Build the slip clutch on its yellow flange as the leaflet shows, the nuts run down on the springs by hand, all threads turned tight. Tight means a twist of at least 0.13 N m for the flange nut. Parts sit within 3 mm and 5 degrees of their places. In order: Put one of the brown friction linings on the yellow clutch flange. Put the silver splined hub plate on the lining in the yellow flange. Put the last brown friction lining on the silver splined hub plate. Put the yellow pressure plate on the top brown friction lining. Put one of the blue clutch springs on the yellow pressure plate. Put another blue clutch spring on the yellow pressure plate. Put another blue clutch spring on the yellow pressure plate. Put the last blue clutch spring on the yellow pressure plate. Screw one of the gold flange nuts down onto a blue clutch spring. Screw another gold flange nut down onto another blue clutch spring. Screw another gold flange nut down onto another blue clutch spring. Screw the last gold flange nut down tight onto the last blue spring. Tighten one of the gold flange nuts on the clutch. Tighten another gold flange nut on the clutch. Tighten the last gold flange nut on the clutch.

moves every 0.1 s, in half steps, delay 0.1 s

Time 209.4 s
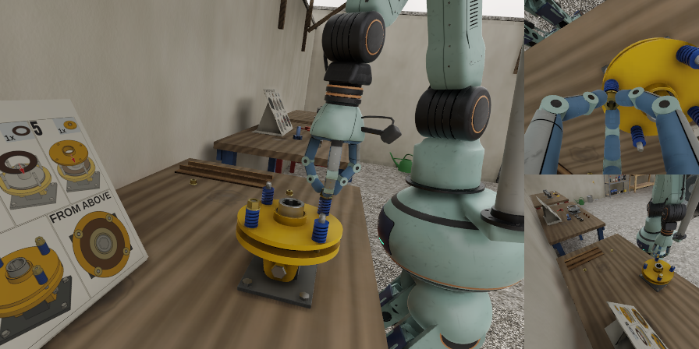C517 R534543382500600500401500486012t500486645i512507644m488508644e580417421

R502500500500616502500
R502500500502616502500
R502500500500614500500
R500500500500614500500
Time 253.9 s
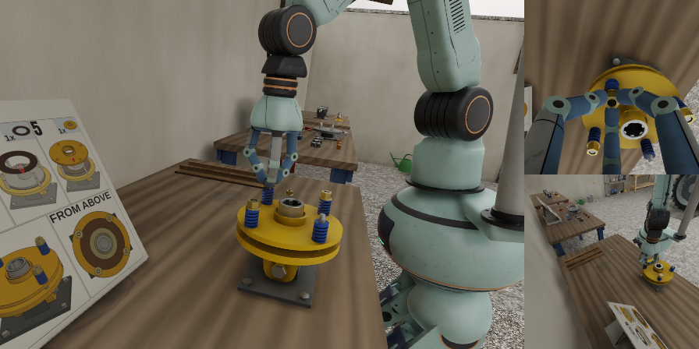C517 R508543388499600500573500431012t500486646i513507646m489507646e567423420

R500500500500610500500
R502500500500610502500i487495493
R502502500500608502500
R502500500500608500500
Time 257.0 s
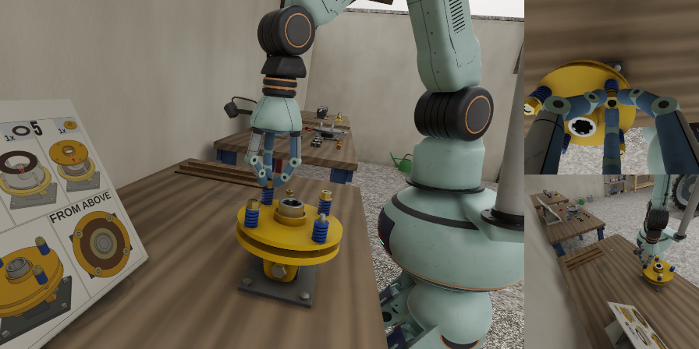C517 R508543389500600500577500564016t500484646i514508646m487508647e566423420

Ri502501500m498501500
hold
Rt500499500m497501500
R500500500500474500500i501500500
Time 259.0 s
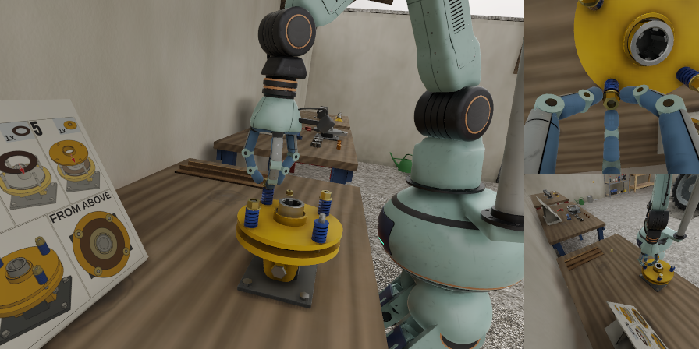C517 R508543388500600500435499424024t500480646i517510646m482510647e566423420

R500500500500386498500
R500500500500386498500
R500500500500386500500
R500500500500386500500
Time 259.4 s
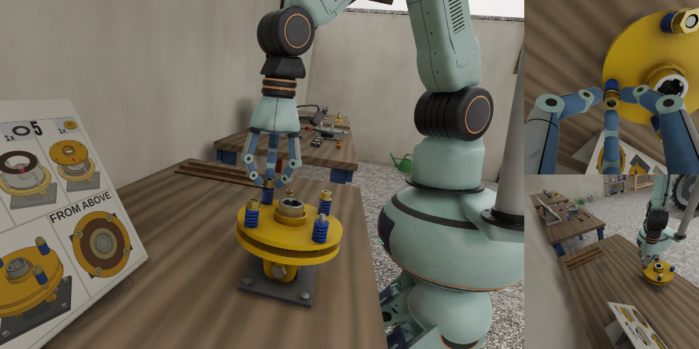C517 R508543389500600500526500403024t500480646i517510646m482510647e566423420

R500500500500386500500
R500500500500384500500
R500500500500384500500
R500500500500412500500
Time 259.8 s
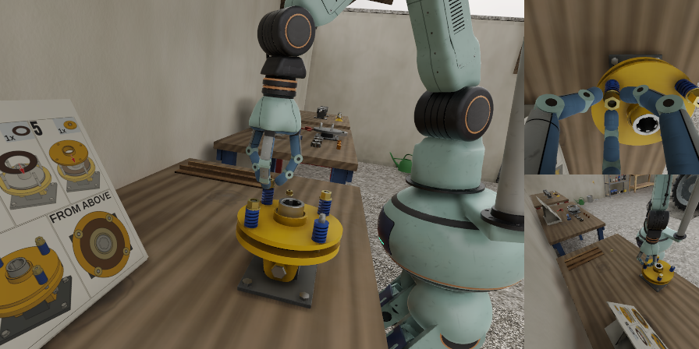C517 R508543389500600500590500456024t500480646i517510646m482510647e566423420

R500500500500458500500
hold
hold
Rt500504501i496498501m505498500
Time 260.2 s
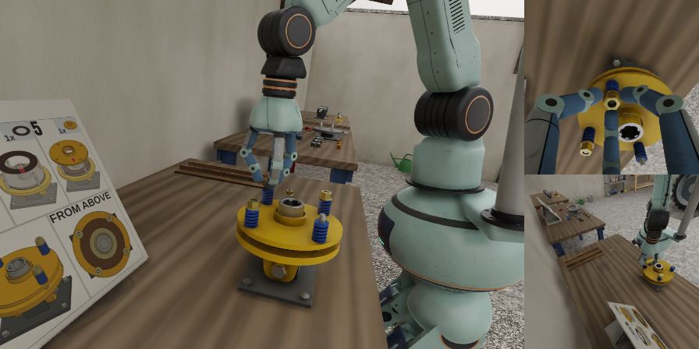C517 R508543389500600500594500465024t500480646i517510646m482510647e566423420

hold
Rt500505500i496498500m505497500
Rt500502499i497499499m502498499
Rt500505498i493496497m507496497
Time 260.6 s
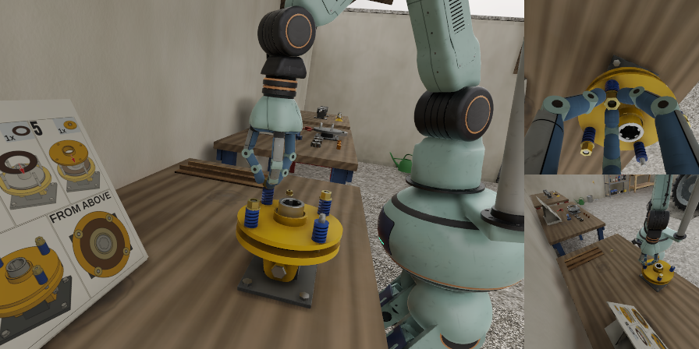C517 R508543388500600500594500465015t500484646i514508647m487508647e566423420

Rt500508496i489494494m511494494
R500500500500508500500t500507497
R500500500500548500500i491495495
R500500500500592500500m509494495
R500500500500610500500i490496495
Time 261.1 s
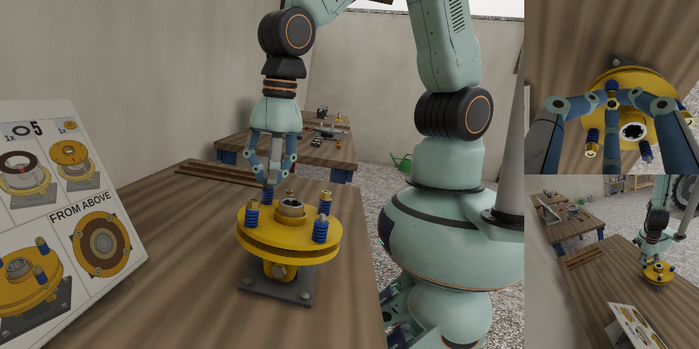C517 R508543388500600500582500443012t500486646i513507646m488507646e566423419

R500500500500614500500t500508497i488495494m510493494
R500500500500614500500t500509496i487494493m512492493
R500498500500614500500
R500498500502616502500i487494493
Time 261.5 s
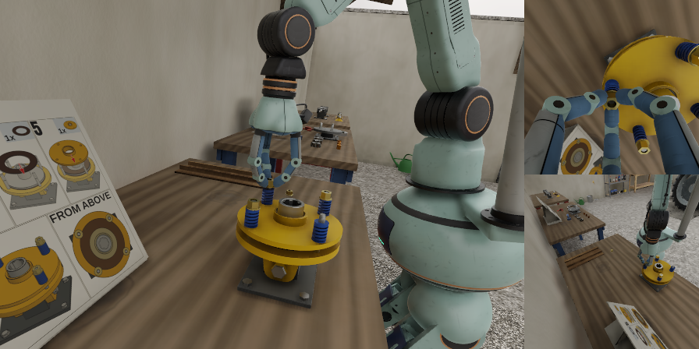C517 R508543389500600500499500400012t500486646i513507646m488507646e566423420

R500500500502616502500
R500500500500616500500
R500500500500616500500
R500500500500616500500
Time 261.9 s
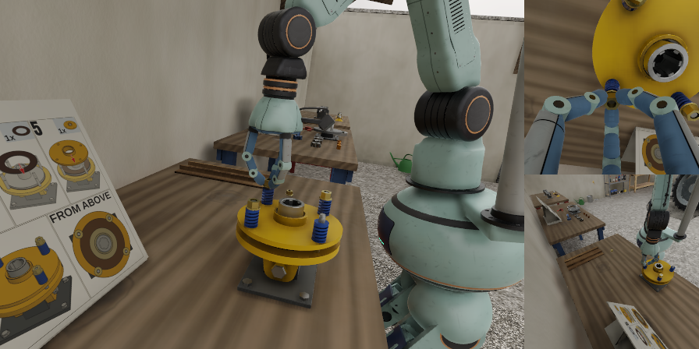C517 R508544389500600500422500437012t500486646i513507646m488507646e566423419

R500498500500616502500
R500498500500614502500
R500500500500616500500
R498500500500614500500
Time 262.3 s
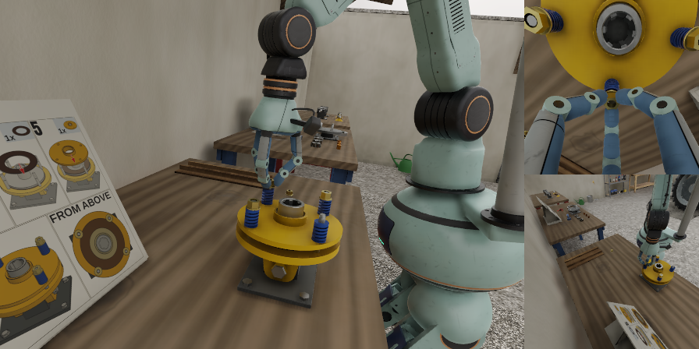C517 R508544389500600500400500509012t500486646i513507646m488507646e566423420

R498498500500614500500
R500498500500614502500
R500500500502616502500
R500500500500616500500
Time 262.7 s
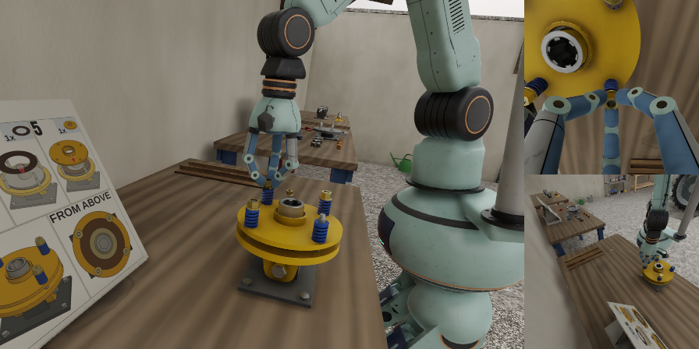C517 R508544389500600500442500582012t500486646i512506646m488507646e566423419

R500500500500614500500
R500498500500616500500
R500500500502616500500
R498500500502616502500
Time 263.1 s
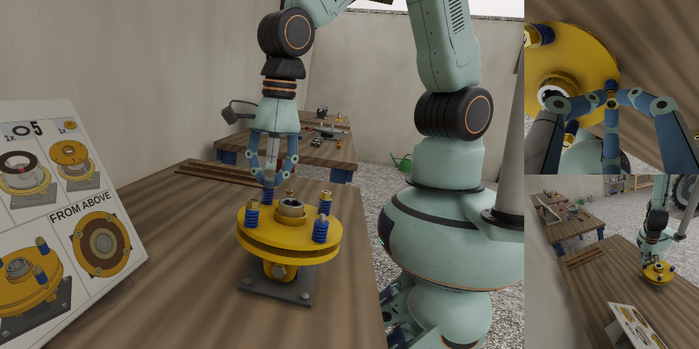C517 R508544389500600500526500597012t500486646i512507646m488507646e566423420

R500500500502606502500
R500500500500568500500
R500500500500524500500
hold
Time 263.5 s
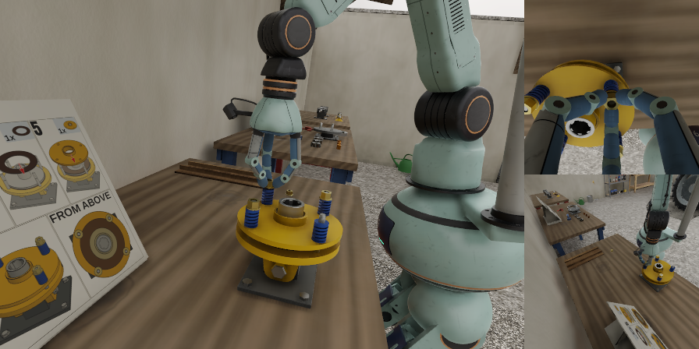C517 R508544389500600500577500563012t500486646i512507646m488507646e566423419

hold
Rt500507496i490496495m510494494
Rt500502499i497499499m503498499
Rt500499500i501500500m499501500
Rt500497500i503501500m497502500
Rt500496500i504502500m496502500
hold
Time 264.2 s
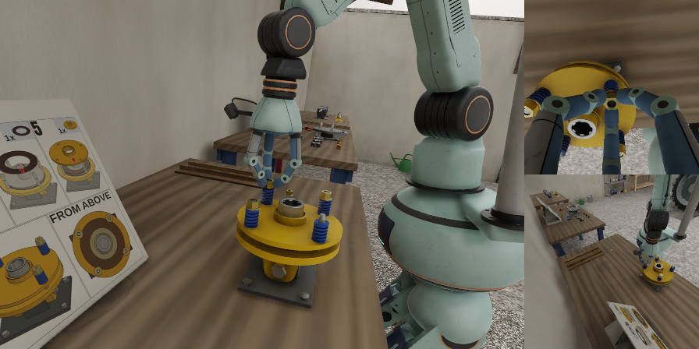C517 R508544389500600500577500563018t500483646i515508646m485509646e566423419

hold
Rt500498500i501501500m499501500
R500500500500492500500i501501500m499501500
R500500500500452500500
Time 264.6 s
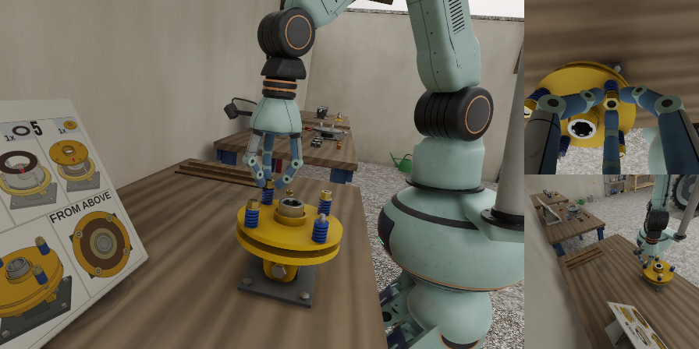C517 R508544389500600500577500564023t500481646i517509646m483510647e566423419

R500498500500408500500
R500498500498390498500
R500500500498388498500
R498502500500384500500
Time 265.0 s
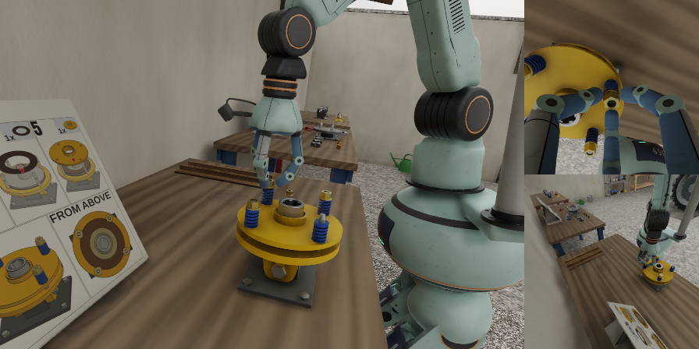C517 R508544388500600500509500600024t500480646i518510647m482510647e566423420

R500500500500386500500
R500500500500386500500
R500500500500386500500
R500500500500384498500
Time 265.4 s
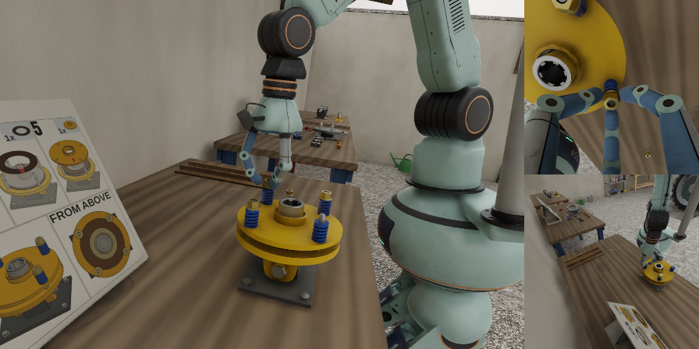C517 R508544389500600500438499578024t500480646i518510647m482510647e566423419

R500500500500386498500
R500500500498386498500
R500500500498386498500
R500500500500386500500
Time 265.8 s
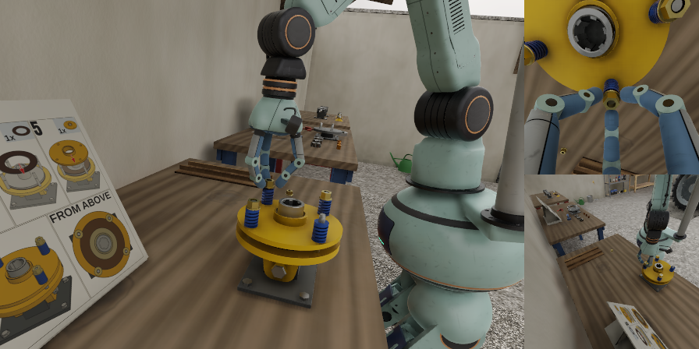C517 R508544388500600500400500503024t500480646i518510647m482510647e566423420

R500500500500386500500
R500500500500384500500
R500500500500386500500
R500500500500386498500
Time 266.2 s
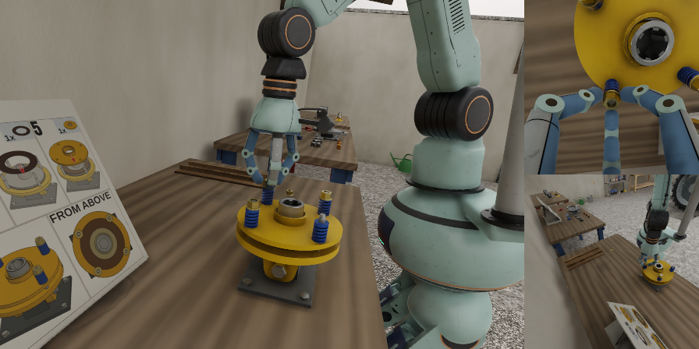C517 R508544389500600500434500425024t500480646i518510647m482510647e566423420

R500500500500386498500
R500500500500384500500
R500500500498386500500
R500500500498384500500
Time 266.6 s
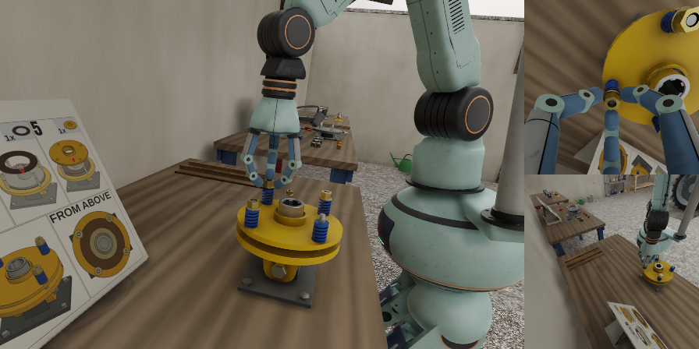C517 R508544389500600500514500401024t500480646i518510647m482510647e566423420

R500500500500384500500
R500500500500384500500
R500500500500394500500
R500500500500432500500
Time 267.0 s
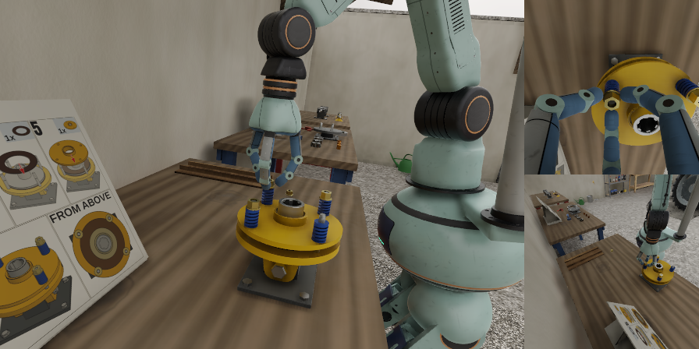C517 R508544388500600500585500447024t500480646i518510647m482510647e566423420

hold
hold
hold
Rt500504501i496498500m505497500
hold
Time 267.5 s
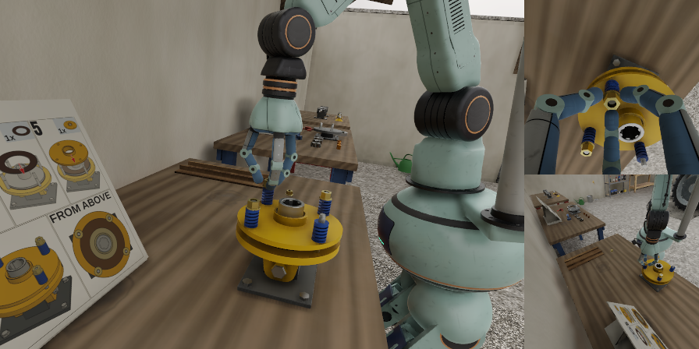C517 R508544388500600500593500464023t500480646i517510647m483510647e566423420

Rt500504500i496498500
Ri498499499m502499499
Rt500505498i494497497m507496497
Rt500508496i489494494m511494494
R500500500500526500500t500509496i489494494m512493493
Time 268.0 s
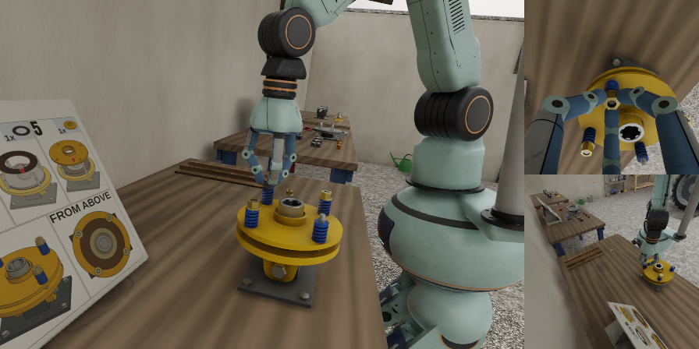C517 R508544388500600500593500464014t500485646i513508646m487507646e566423420

R500500500500572500500
R500498500500604500500i489494494
R500498500502612500500t500508496i488494494
R500498500502614500500t500509495i487494493m512492493
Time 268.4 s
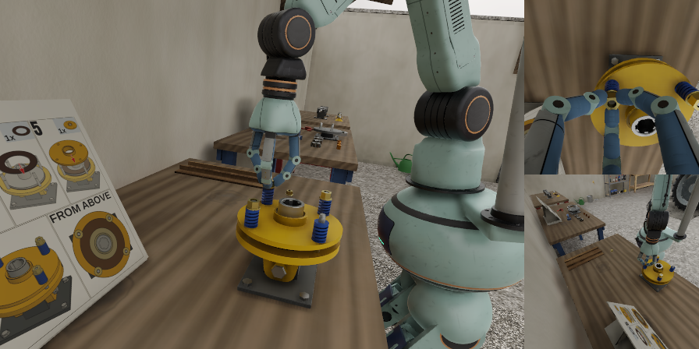C517 R508544388500600500559500419012t500486646i513507646m488507646e566423419

R500498500500614500500
R500498500500616502500
R500498500500616502500t500509496
R500498500500614500500
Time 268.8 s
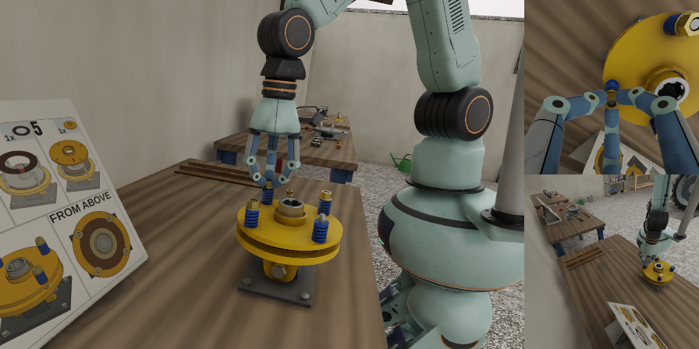C517 R508544388500600500476500403012t500486646i513507646m488507646e566423419

R500498500500614500500
R500500500500614500500
R500498500500614500500
R500498500500616500500
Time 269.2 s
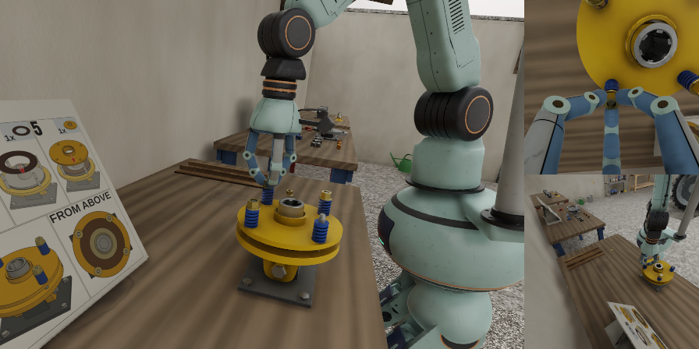C517 R508544389500600500410500456012t500486646i513507645m488507646e566423419

R500500500500616500500
R500498500502616500500
R500498500502614500500
R500500500500616502500
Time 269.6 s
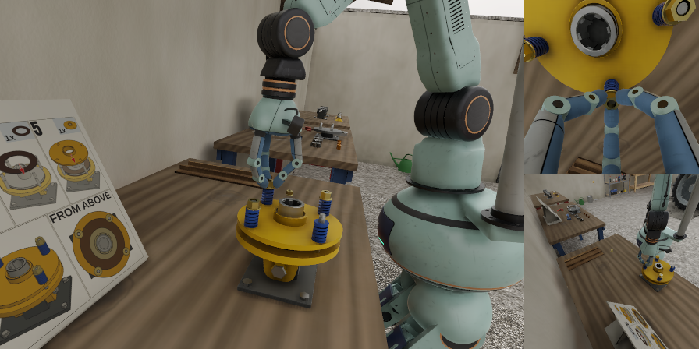C517 R508544389501600500408500540012t500486646i512506645m488507646e566424419

R500498500500616502500
R500498500500614500500
R500500500500616500500
R500498500502614502500
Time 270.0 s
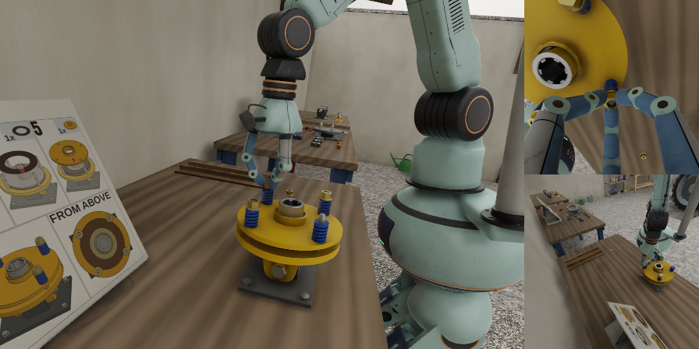C517 R508544389500600499483501599012t500486646i512507645m488507646e566423420

R500498500502616502500
R498500500500614500500
R498498500500616500500
R498498500500590500500
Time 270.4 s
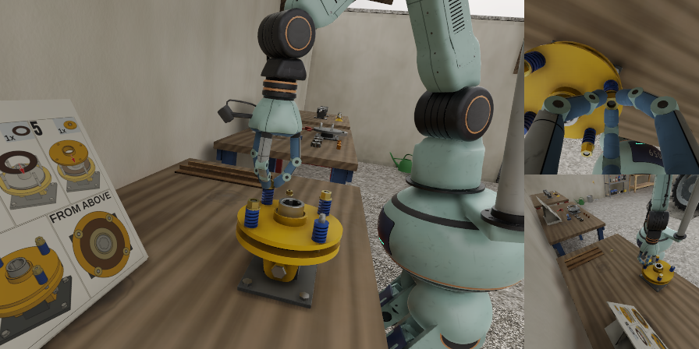C517 R508544389500600500556500583012t500486646i512507645m488507646e566424419

R500500500500544500500
hold
hold
Rt500507497i491496496m510494495
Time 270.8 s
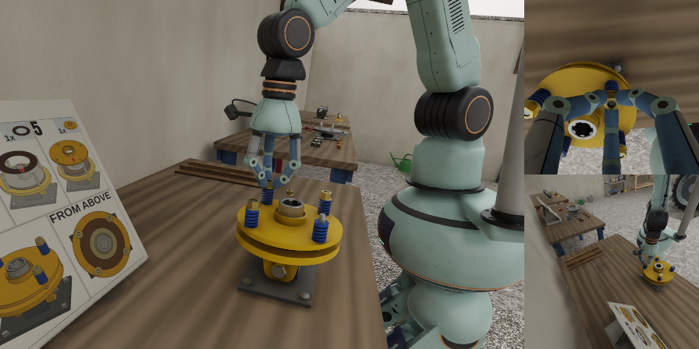C517 R508544389500600500578500563013t500485646i513507646m487507647e566423420

Rt500502499i497498499m503498499
Rt500499500i501500500m499501500
Rt500497500i503501500m497502500
Rt500496500i503502500
Rm498501500
Rm498501500
Rt500499500i501501500m498501500
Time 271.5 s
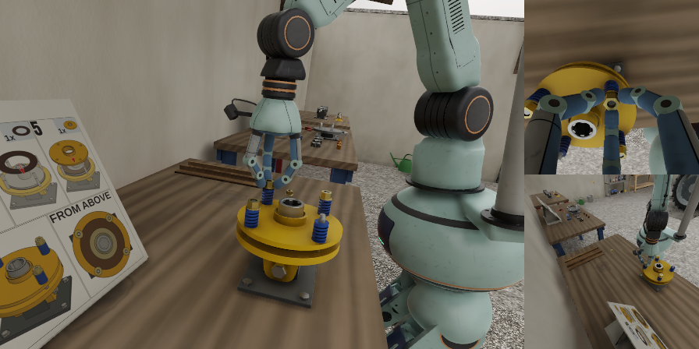C517 R508544389500600500578500563021t500481646i516509646m484509647e566423420

R500500500500492500500t500499500i501501500m498501500
R500500500500452500500i502501500
R500500500500408500500
R500500500500390500500
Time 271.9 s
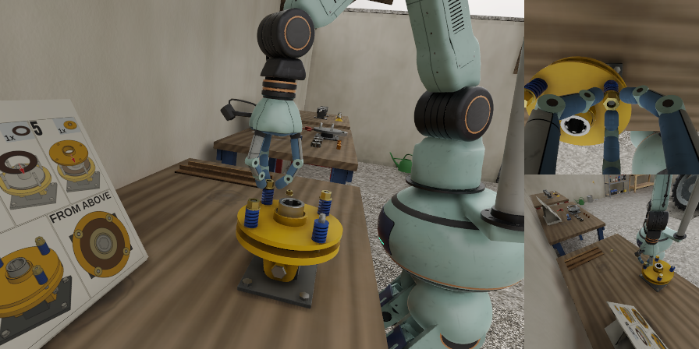C517 R508544389500600500550500586024t500480646i517510646m483510647e566423419

R500500500500388500500t500499500
R500500500500386500500
R500498500498384498500
R500498500498384498500
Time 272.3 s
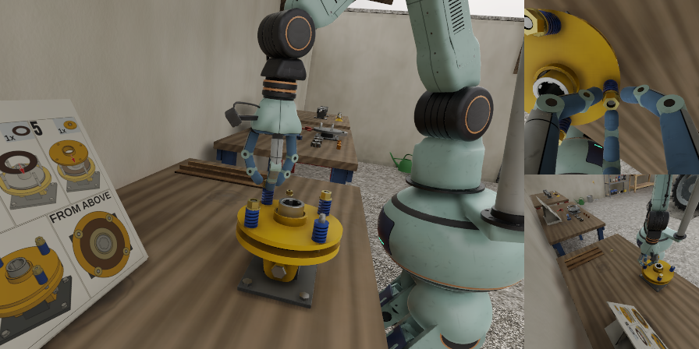C517 R508544389500600500457500590025t500479646i518510646m483510647e566423419

R498500500500386500500
R500502500500384500500
R500500498500386500500
R500500500500386500500
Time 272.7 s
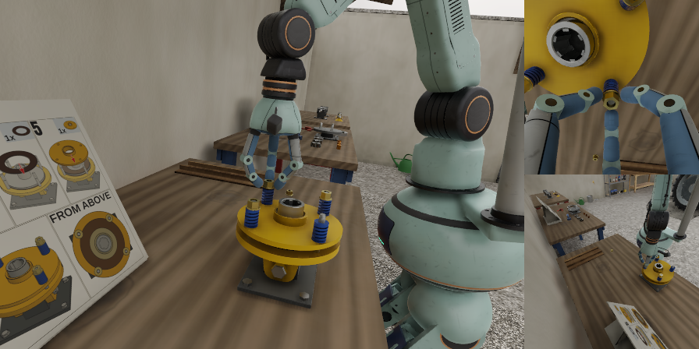C517 R508544388500600500406500535025t500479646i518510646m483510647e566423419

R500500500500386498500
R500500500500386498500
R500500500500386498500
R500500500498384500500
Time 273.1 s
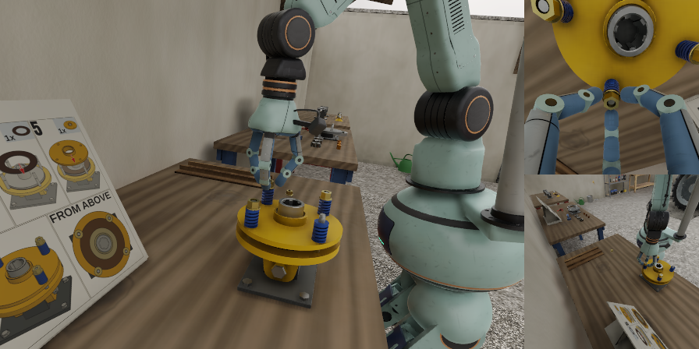C517 R508544389500600500413500451025t500479646i518510646m483510647e566423419

R500500500498386500500
R500500500500386500500
R500500500500386500500
R500500500500386498500
